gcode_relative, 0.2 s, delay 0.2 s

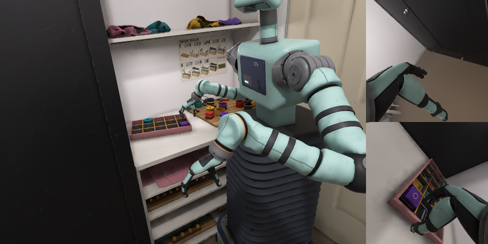R 266 -428 82, -2 -18 -98, 99 -17 1, 59, tips 13 3 104, 18 74 105, 3 75 105. L 417 310 162, 0 0 -100, -100 0 0, 81, tips 13 10 103, 18 -89 104, 3 -90 105. Base. Camera 554 799 590, -18 -90 -40, -97 24 -9

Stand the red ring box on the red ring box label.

T1 G91 G1 X-29.3 Y-13.7 Z-0.2 A1.9 B-0.3 C-7.9 S58.4
